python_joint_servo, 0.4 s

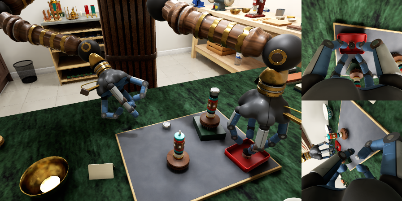R joints 33 71 -111 105 22 -36 -81, 721 107 123, 53 59 -62, -80 11 -58, 15, tips 0 0 178, 35 0 132, 0 34 132, -34 0 132. L joints -10 72 87 56 -74 -82 117, 823 477 85, 0 0 -100, 96 -29 0, 43, tips 0 31 179, 32 0 179, 0 -31 179, -32 0 179. Torso joints 420. Base. Camera 1256 190 527, -83 -4 -55, -2 100 -3
right.servo_j([0.583, 1.239, -1.939, 1.836, 0.390, -0.630, -1.416])
right.gripper.move(0.015)
right.move_thumb(0.000, 0.000, 0.178)
right.move_index(0.035, 0.000, 0.132)
right.move_middle(0.000, 0.034, 0.132)
right.move_ring(-0.034, 0.000, 0.132)
left.servo_j([-0.173, 1.258, 1.526, 0.970, -1.284, -1.425, 2.035])
left.gripper.move(0.043)
left.move_thumb(0.000, 0.031, 0.179)
left.move_index(0.032, 0.000, 0.179)
left.move_middle(0.000, -0.031, 0.179)
left.move_ring(-0.032, 0.000, 0.179)
torso.move(0.420)
base.move(0.000, 0.000, 0.000)

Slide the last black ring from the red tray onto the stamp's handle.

right.gripper.move(0.014)
left.servo_j([-0.160, 1.238, 1.526, 0.940, -1.273, -1.405, 2.049])
left.gripper.move(0.040)
left.move_thumb(0.000, 0.029, 0.178)
left.move_index(0.028, 0.000, 0.178)
left.move_middle(0.000, -0.028, 0.178)
left.move_ring(-0.028, 0.000, 0.178)
